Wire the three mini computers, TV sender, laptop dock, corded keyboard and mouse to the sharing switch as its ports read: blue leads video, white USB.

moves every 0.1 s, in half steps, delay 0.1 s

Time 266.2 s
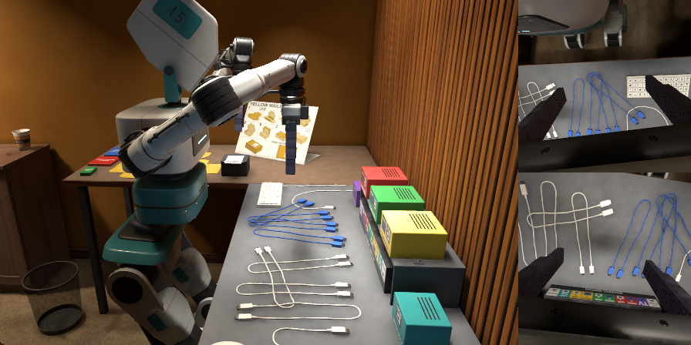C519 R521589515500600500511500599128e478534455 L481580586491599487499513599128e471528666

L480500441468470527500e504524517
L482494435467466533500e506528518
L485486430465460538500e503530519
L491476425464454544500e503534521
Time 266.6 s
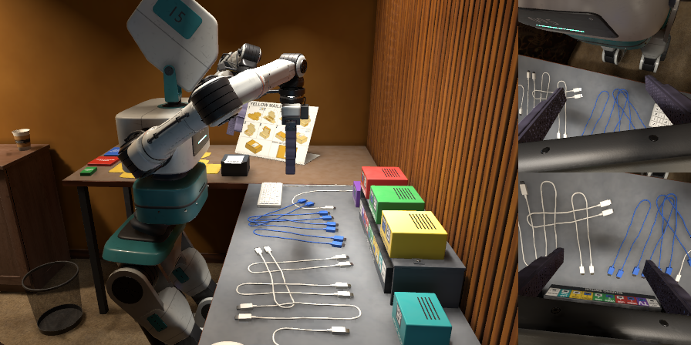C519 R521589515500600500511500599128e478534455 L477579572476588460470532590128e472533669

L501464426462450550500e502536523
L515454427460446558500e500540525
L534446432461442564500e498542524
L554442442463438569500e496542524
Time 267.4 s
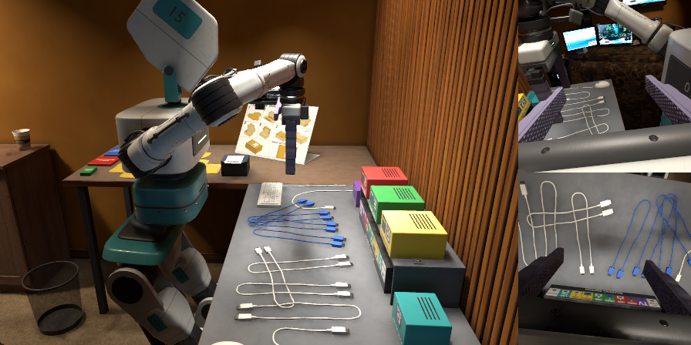C519 R521589515500600500511500599128e478534455 L497559547488522403401488509128e471549679

L652502535463428594500
L659528558463426596500
L658552576463426596500
L649570588465426594500
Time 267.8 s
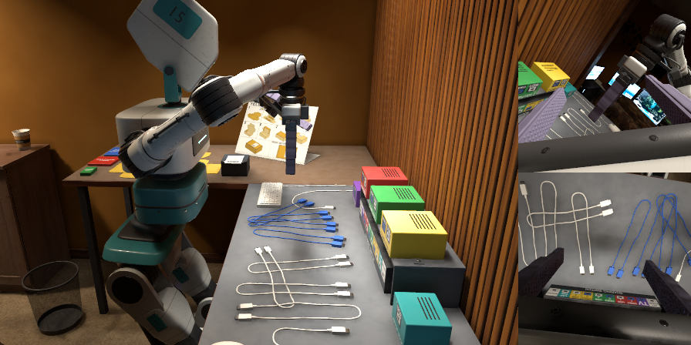C519 R521589515500600500511500599128e478534455 L531562557536502407440424475128e467559683

L632576588469432589500e499506502
L606572577473440580500e512500495
L582570567476446574500e520490489
L565568567479446571500e522486487
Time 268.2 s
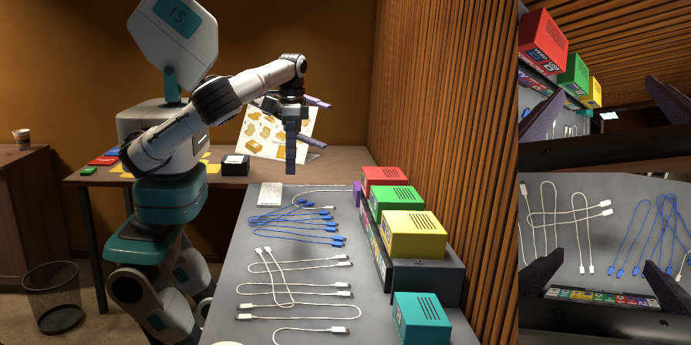C519 R521589515500600500511500599128e478534455 L557578575570519431511402485128e467562684

L554574578477442573500
L542580592474436576500
L527578602472430575500
L507570599472428569500
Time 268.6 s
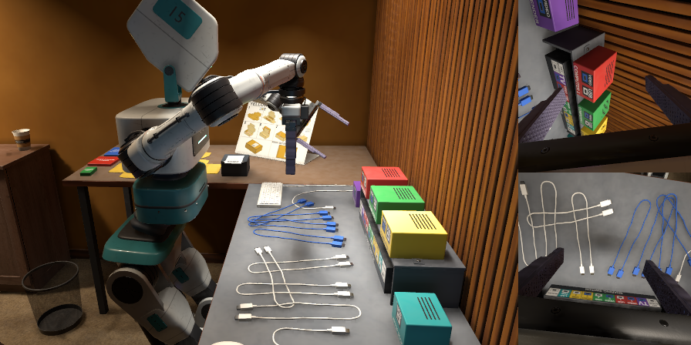C519 R521589515500600500511500599128e478534455 L567595594576550459562424521128e471559682

L490562593474428561500
L476556585477432558500
L462548573480436555500e510500494
L456538559484442547500e510502494
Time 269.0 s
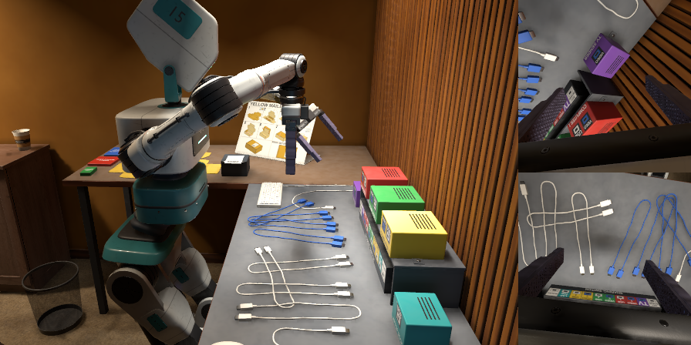C519 R521589515500600500511500599128e478534455 L564608613561577482564465568128e472558681

L451530547487448542500e507500496
L451522539490454539500e507498496
L453516531491460535500
L457512524494466530500
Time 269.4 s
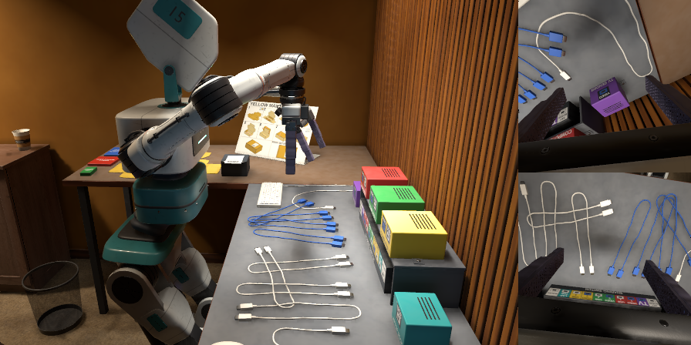C519 R521589515500600500511500599128e478534455 L553614623539592493540490591128e473559680

L462506519495472526500
L470502513497478520500
L477500509498484514500
L484500504499490510500
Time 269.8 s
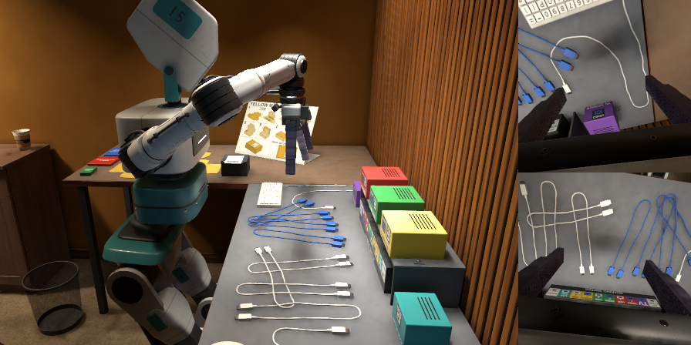C519 R521589515500600500511500599128e478534455 L545615627523597495522499598128e474558680

L493500502
hold
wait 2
R498502506502502501500
R496506514506504502500
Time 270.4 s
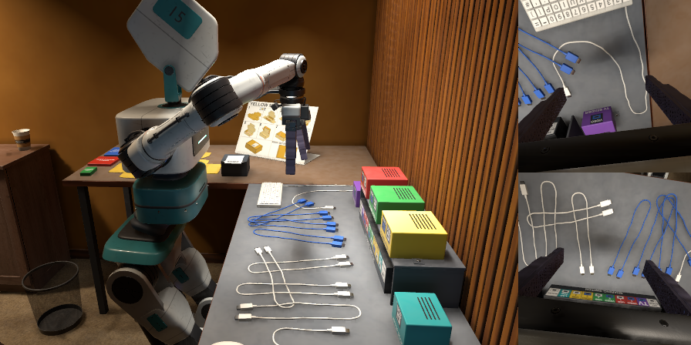C519 R521589515500600500511500599128e478534455 L544615627520598496519500598128e474558679

R494512523511508505500e499502498
R490514530517512506500e497500495
R487516540521516507500e498502493
R485518550524522510500e498506493
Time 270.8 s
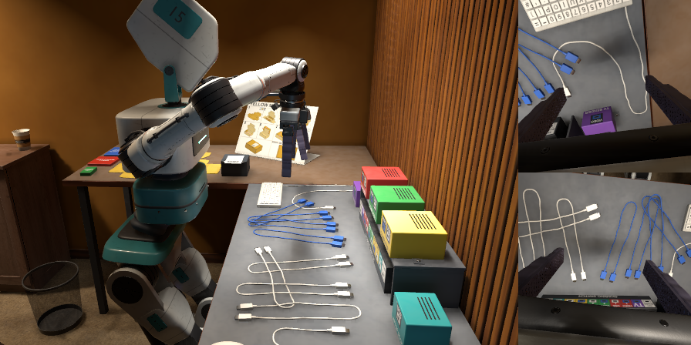C519 R519592521497599510518491598128e478534454 L544615627520598496519500598128e474558679

R485516558528526513500e498508491
R483512564530530518500e498506491
R484510570534536521500e498506491
R486504577537544526500e497510487
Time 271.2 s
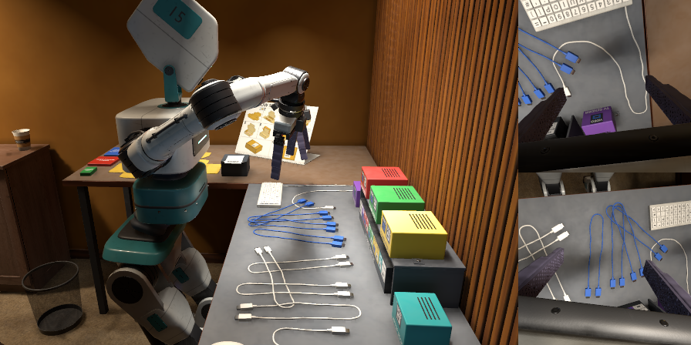C519 R515595534490594532540475588128e477535453 L544615627520598496519500598128e474558679

R490494578539550531500e496512484
R498484578542554536500e494512484
R511474577545560541500e494512484
R526462573548566548500e494512482
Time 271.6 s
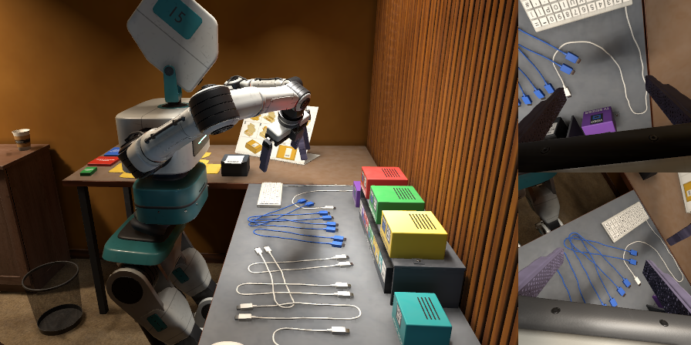C519 R514593552487577563577468555128e477537450 L544615627520598496519500598128e474558679

R544450563548572552500e493514480
R562442547551576559500e493518480
R579436529554578564500e491518479
R599436507555580568500e491520477
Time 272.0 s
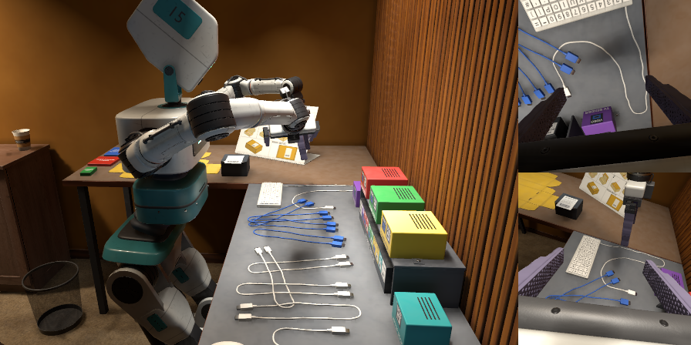C519 R525582564504546589600497496128e475540447 L544615627520598496519500598128e474558679

R612442482556582572500e491520477
R620456453557584575500e490522477
R618476427558584577500
R612502405558584579500
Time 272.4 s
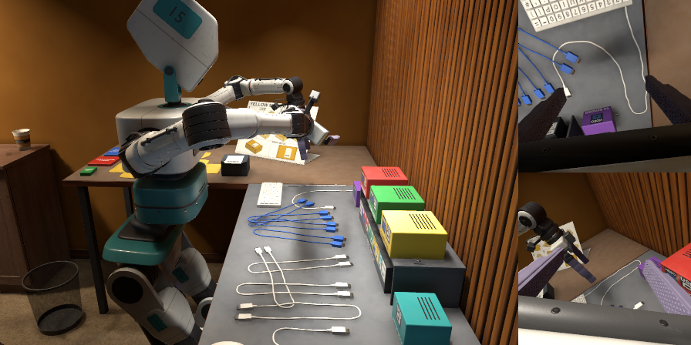C519 R549571558544521587565559453128e473543442 L544615627520598496519500598128e474558679

R598530387555584581500e487520478
R576556373553584582500e485520478
R550580364551582582500e483520477
R524592360548582579500e481520477
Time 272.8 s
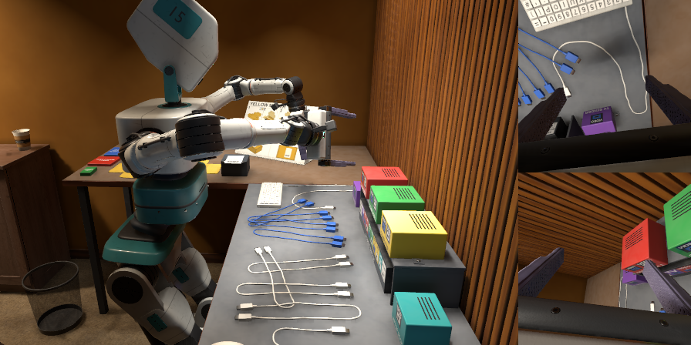C519 R569580533577530557486594470128e470548437 L544615627520598496519500598128e474558679

R499596359545582574500
R474594361543582571500
R454584366541580566500
R440570373536580559500
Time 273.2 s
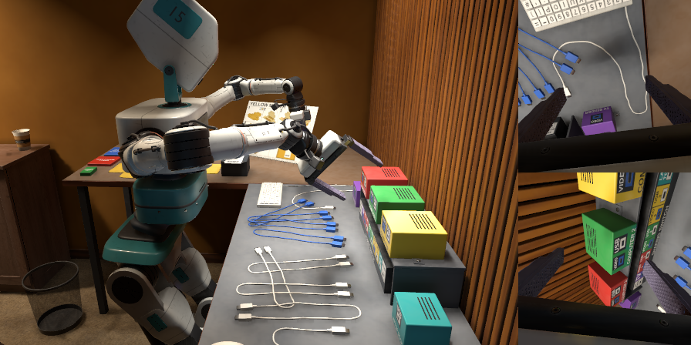C519 R567600502576560524435571528128e465552432 L544615627520598496519500598128e474558679

R431556383533578554500
R426542394531576547500
R423532406528572542500
R422522418525566540500
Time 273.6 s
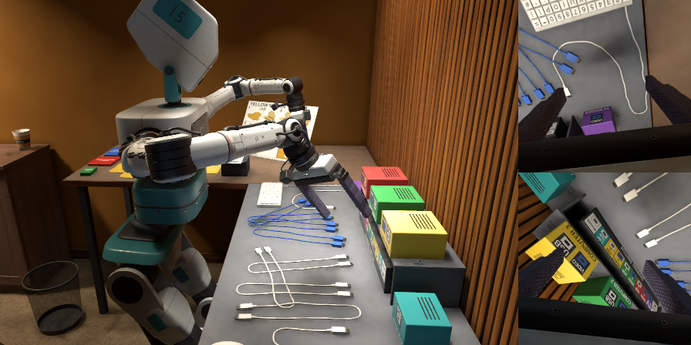C519 R551612477555584504446532578128e458555427 L544615627520598496519500598128e474558679

R427514431522560535500
R432508443517554529500
R439504455514546524500
R449500466511538520500
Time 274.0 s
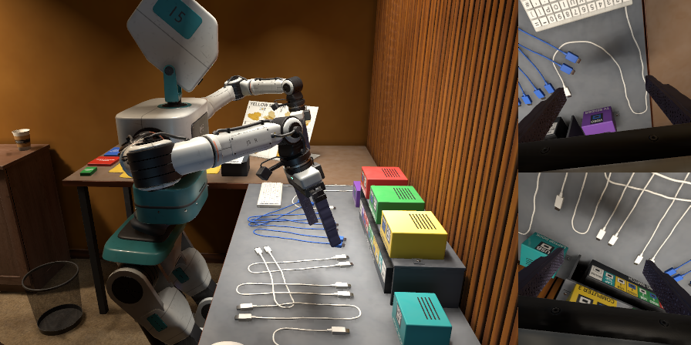C519 R535615463533594499481508598128e451557423 L544615627520598496519500598128e474558679

R459500475508530517500
R470500482505520512500
R480498489504512507500
R491498496501506504500
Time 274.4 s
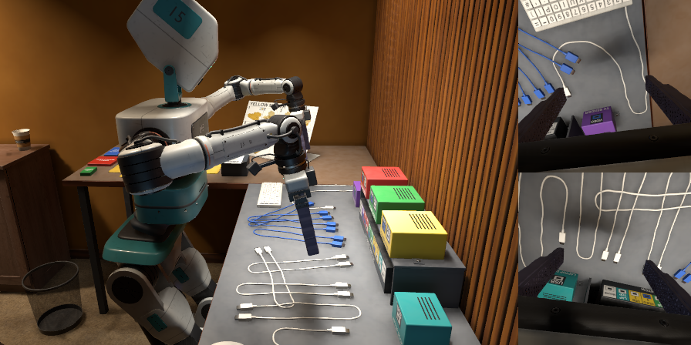C519 R527615458522598500500500600128e447558421 L544615627520598496519500598128e474558679

R498500499
hold
hold
R511514505501500496460
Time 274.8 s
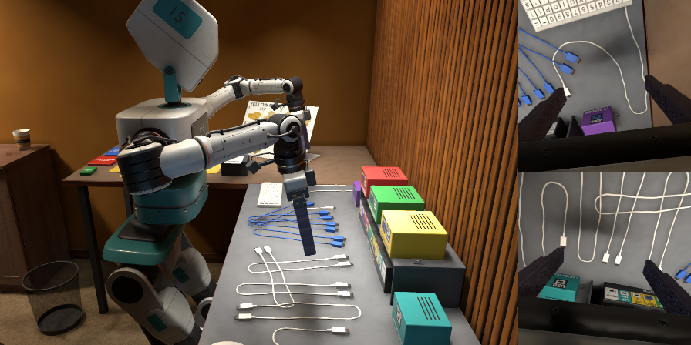C519 R526615458521598499502500600128e447558421 L544615627520598496519500598128e474558679

R523528514501502490460
R536544522500504484460
R547554527499504479500
R554564531498504477460
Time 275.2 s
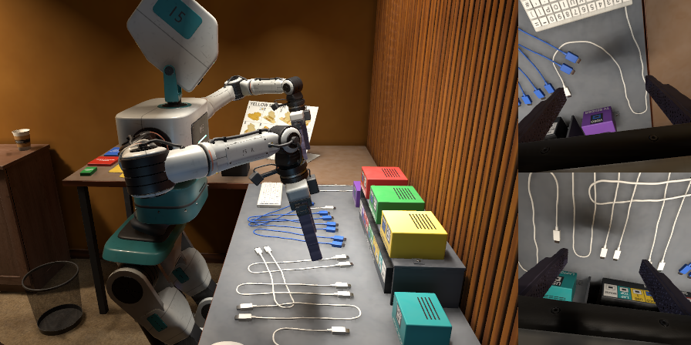C519 R532623461529596499504500600105e448559421 L544615627520598496519500598128e474558679

R557570534498504475460
R555568533500504475460
R547560527500504477470
R530550518500502485500
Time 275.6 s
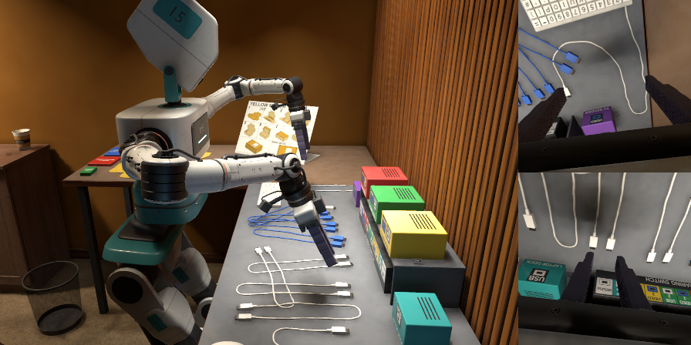C519 R544637468545589497507500600026e455564423 L544615627520598496519500598128e474558679

R514538510500500492500
R506520502
hold
R501500498
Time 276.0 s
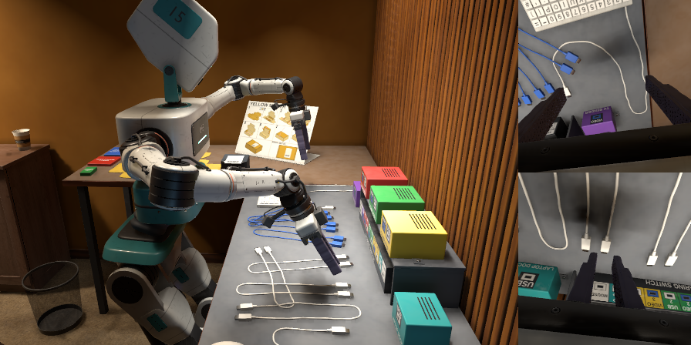C519 R547644470550587496508500600025e459567425 L544615627520598496519500598128e474558679

hold
R500504500
R506518500
R515534500e522504512
R516542500500502500500
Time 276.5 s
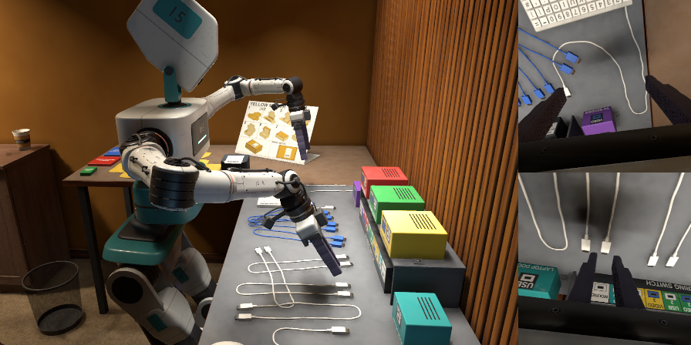C519 R547646470550587496508500600025e459568425 L544615627520598496519500598128e474558679

R515540500
R506536500
R502528501
R500516500
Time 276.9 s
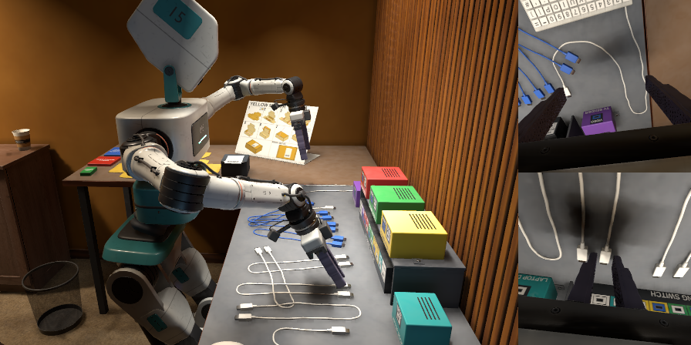C519 R550654470550587496509500600025e463570427 L544615627520598496519500598128e474558679

hold
hold
R500502500500500500475
hold
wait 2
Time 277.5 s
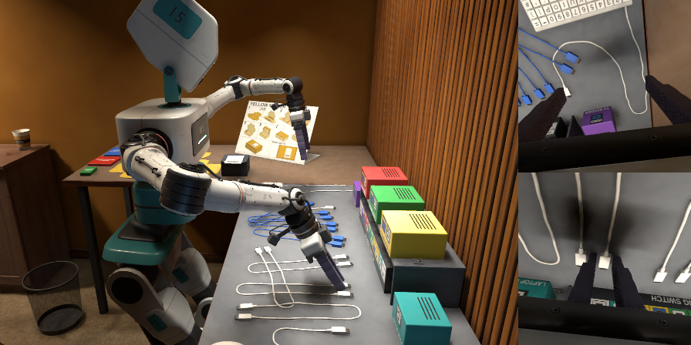C519 R550656470550586496509500600025e463571427 L544615627520598496519500598128e474558679

hold
hold
hold
hold
R502480501
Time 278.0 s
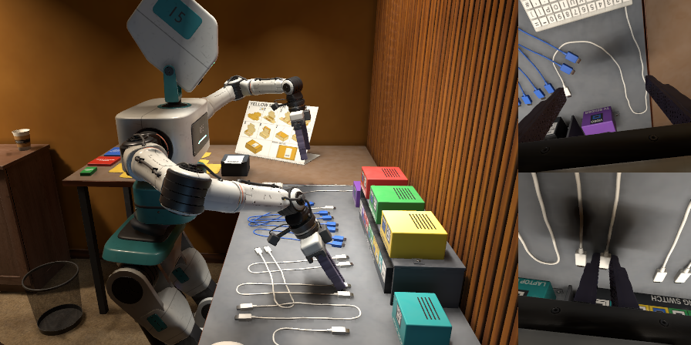C519 R550656470550586496509500600016e463571427 L544615627520598496519500598128e474558679

R505458503
R521442522
R538446543
R555470550499502498500e556480539
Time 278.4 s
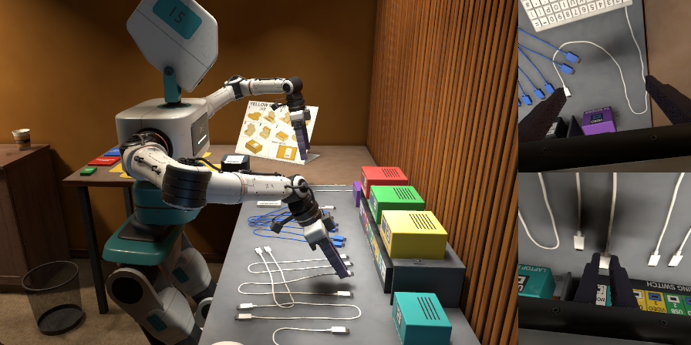C519 R553647473550586496509500600016e464568428 L544615627520598496519500598128e474558679

R563496543
R558512523
R545520503
R525514498
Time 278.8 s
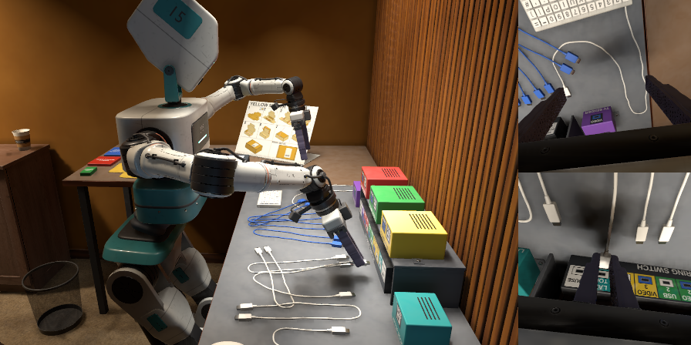C519 R566647481551586495510500600016e476567437 L544615627520598496519500598128e474558679

hold
hold
hold
hold
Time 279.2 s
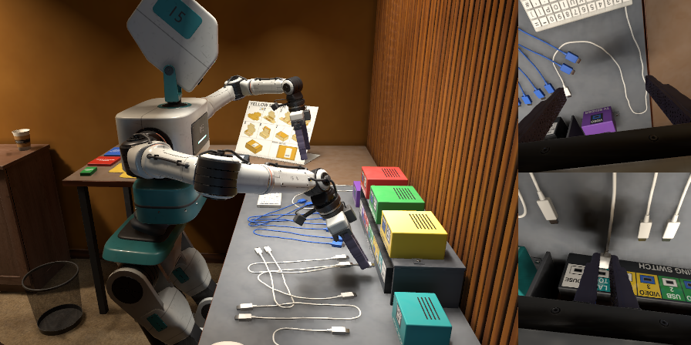C519 R567648481551586495509500600016e478568438 L544615627520598496519500598128e474558679

hold
hold
R499500498
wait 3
R508500500
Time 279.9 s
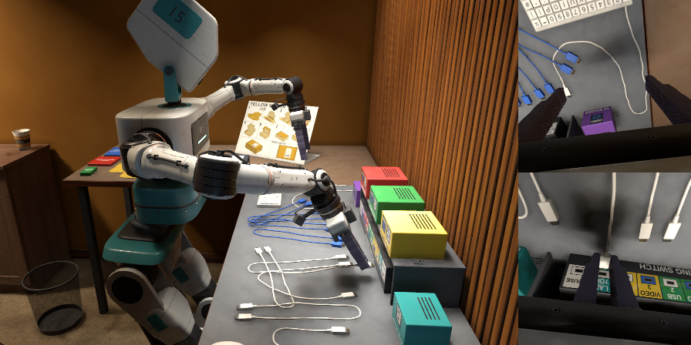C519 R567648480551586495509500600016e477568438 L544615627520598496519500598128e474558679

R516498502
R516498502
R515500500
R515500498
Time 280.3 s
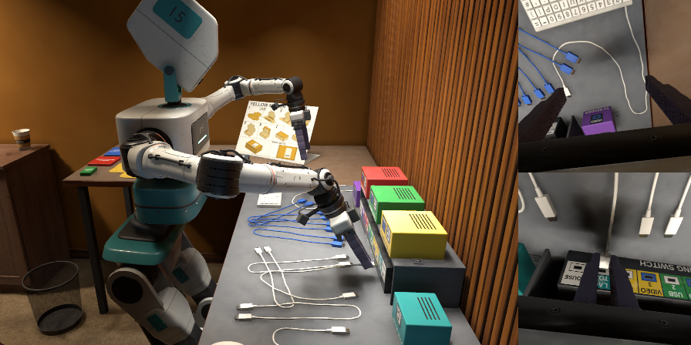C519 R570648481551586495509500600016e479568439 L544615627520598496519500598128e474558679

R515498498501498498500
R517498498
R523496498499500496500
R530496497
